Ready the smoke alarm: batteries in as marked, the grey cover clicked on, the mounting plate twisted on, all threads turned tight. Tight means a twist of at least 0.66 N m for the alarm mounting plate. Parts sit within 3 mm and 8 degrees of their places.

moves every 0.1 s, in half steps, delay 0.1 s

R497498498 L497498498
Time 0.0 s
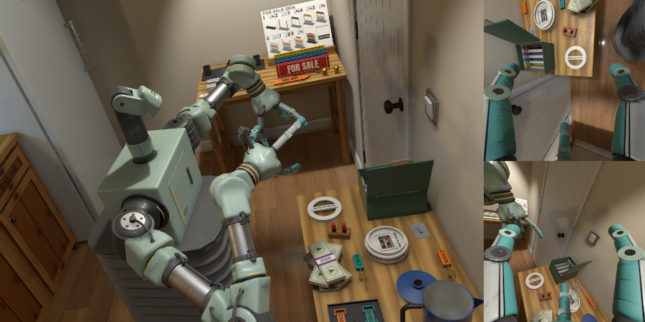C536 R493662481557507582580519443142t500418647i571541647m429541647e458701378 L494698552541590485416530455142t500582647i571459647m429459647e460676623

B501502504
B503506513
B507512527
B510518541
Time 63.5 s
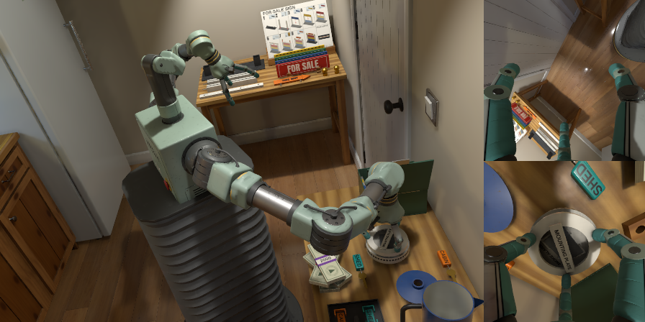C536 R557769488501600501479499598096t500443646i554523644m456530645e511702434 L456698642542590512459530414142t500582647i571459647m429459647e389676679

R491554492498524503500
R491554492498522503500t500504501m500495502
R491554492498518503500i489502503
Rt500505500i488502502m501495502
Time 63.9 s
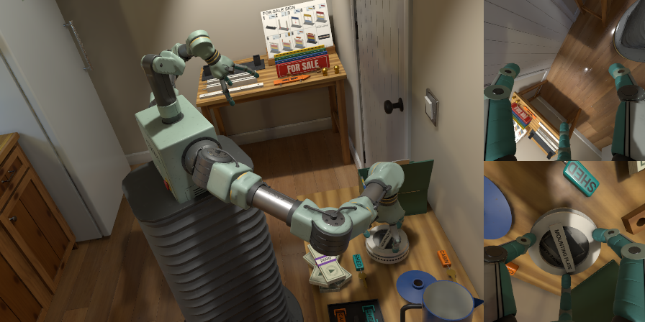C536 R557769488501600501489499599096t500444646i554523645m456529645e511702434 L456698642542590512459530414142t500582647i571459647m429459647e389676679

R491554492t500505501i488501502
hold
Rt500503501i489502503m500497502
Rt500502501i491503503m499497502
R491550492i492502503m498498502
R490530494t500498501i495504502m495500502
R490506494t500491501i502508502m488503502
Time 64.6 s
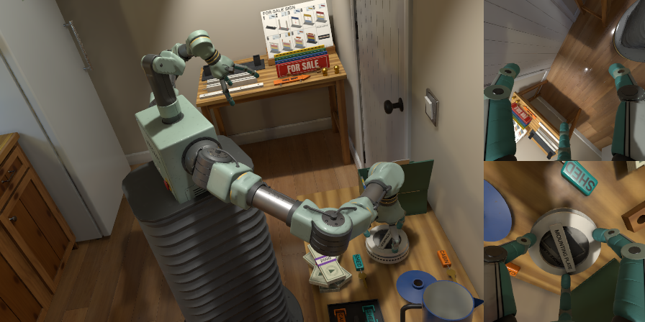C536 R557769487501600501491499600096t500444646i555523645m456529645e511702434 L456698642542590512459530414142t500582647i571459647m429459647e388676679

R489476491497504501500t500487501i506510502m484506502
R487446490498504496500t500486500i508512501m483507501
R482416487498502485500t500490499m484507499
R473396483498500473500t500497500i502503500m494502499
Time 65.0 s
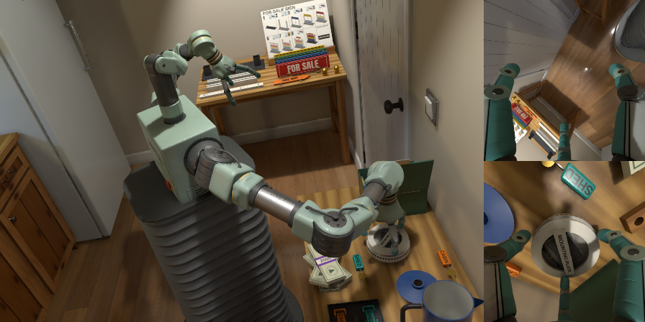C536 R556767486500600500492500600118t500432647i559532647m443533647e510701433 L458699642542590512459530414142t500582647i571459647m429459647e388676679

R463396477495498462500m499500500
R459406475496498457500t500501500m502499500
R464424478496498460500t500501500
R472442480498498468500
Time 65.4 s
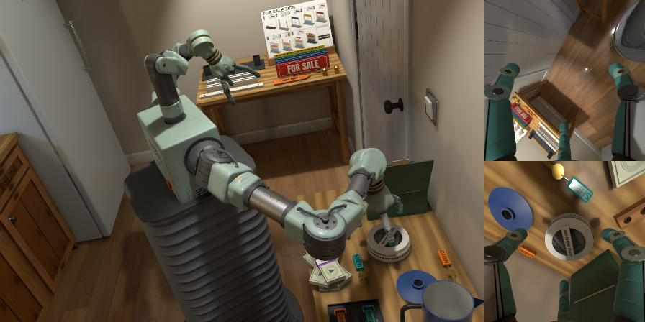C536 R552752484517598498492503600126t500429647i561535647m438535646e504693425 L457698641542590512459530414142t500582647i571459647m429459647e388676679

R484464488
hold
R495492497499500497500
hold
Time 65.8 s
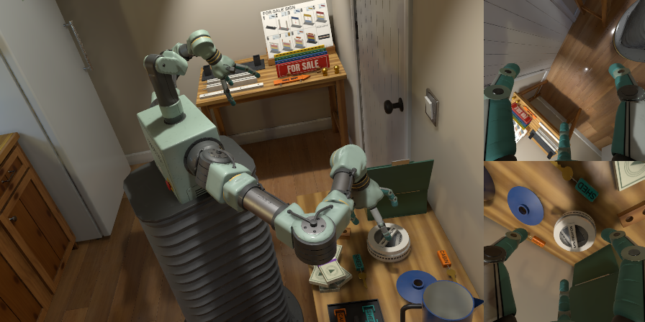C536 R549745481531595497492505599124t500430647i561535647m439535646e499689420 L457698641542590512459530414142t500582647i571459647m429459647e388676679

R497498501
hold
hold
hold
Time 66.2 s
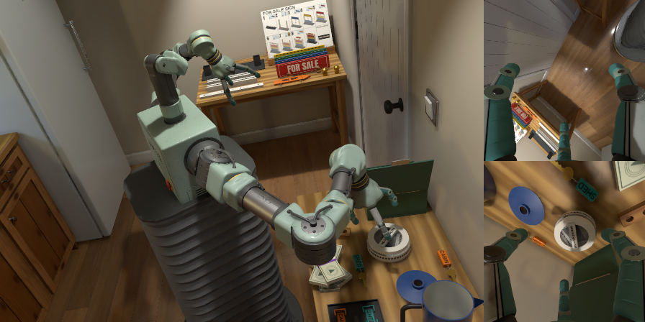C536 R549744481531595497492506599124t500430647i561535647m439535646e499689420 L457698641542590512459530414142t500582647i571459647m429459647e388676679

hold
hold
hold
hold
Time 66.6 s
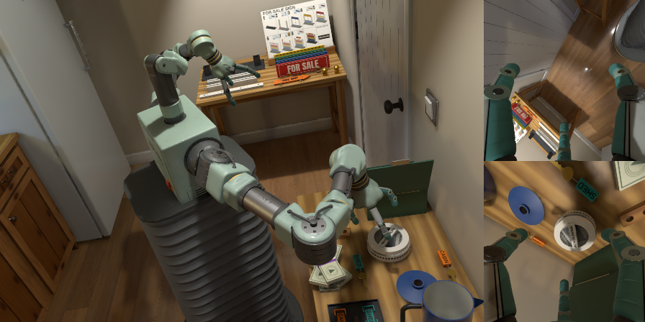C536 R549744481531595497492506599124t500430647i561535647m439535646e499689420 L457698641542590512459530414142t500582647i571459647m429459647e388676679

hold
hold
hold
hold
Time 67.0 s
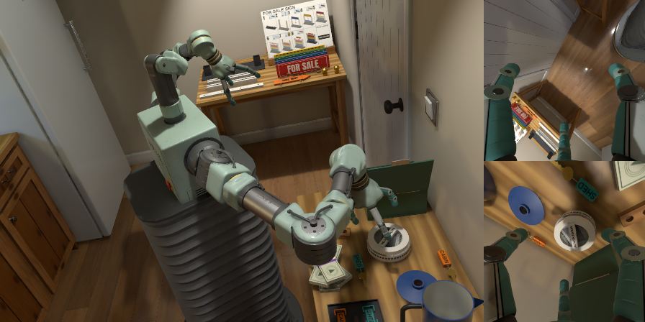C536 R549744481531595497492506599124t500430647i561535647m439535646e499689420 L457698641542590512459530414142t500582647i571459647m429459647e388676679

done
